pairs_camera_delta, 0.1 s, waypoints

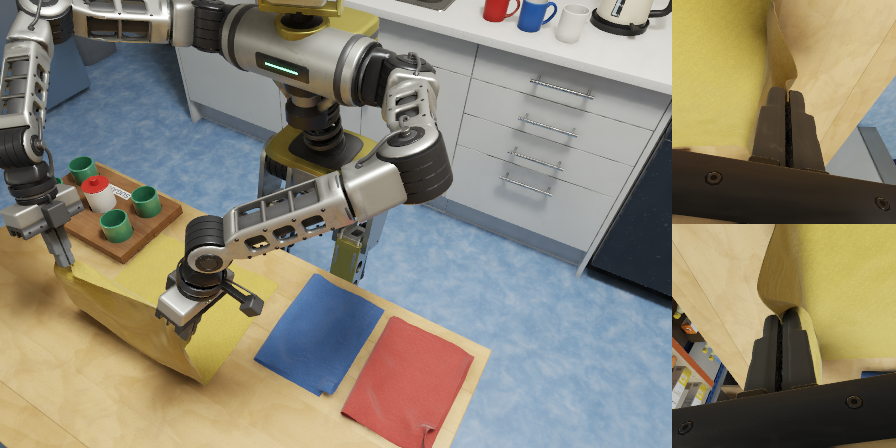R -482 62 917, 11 87 48, 50 -47 73, 2. L -236 168 820, -33 68 66, -50 47 -73, 2. Base. Camera 1691, 1 -69 -72

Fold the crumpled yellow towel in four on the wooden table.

R: position x=-1 y=+4 z=+1 rotation rx=-0.1 ry=-0.1 rz=+0.0 grip=-2 | L: position x=-2 y=+4 z=+0 rotation rx=+0.1 ry=+0.0 rz=+0.1 grip=-2 | base forward=+0 left=+0 turn_left=+0.0
